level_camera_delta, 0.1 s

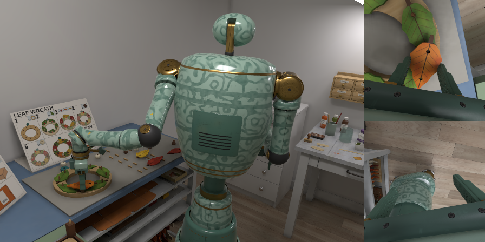R 467 741 1420, 0 100 0, 97 0 -25, 110. L -378 668 1044, 0 100 0, 28 1 -96, 54. Base. Camera 1530, 2 33 94, 100 -6 0

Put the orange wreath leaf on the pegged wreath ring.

L500507499500500500490 B500500500
